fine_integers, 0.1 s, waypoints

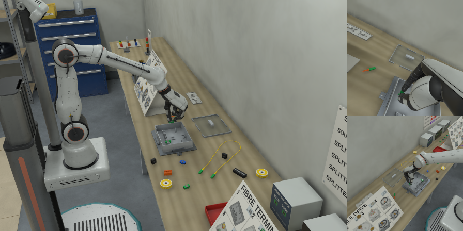R 543 85 89, -19 18 -97, 97 -9 -21, 0, tips 21 54 177, 22 84 178, 9 63 95, -14 59 84, -31 58 76. Base. Camera 189 -1406 952, 21 85 -48, 97 -25 -4
54333,8548,8941,-21460,-19185,403,0,2069,5417,17702,2223,8389,17810,934,6321,9458,-1433,5898,8366,-3095,5802,7576,0,0,0

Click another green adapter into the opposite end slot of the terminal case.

50693,6362,8343,-21257,-19119,675,0,2218,6120,17512,2330,7897,17611,926,6307,9426,-1448,5926,8336,-3015,5754,7609,21,38,1
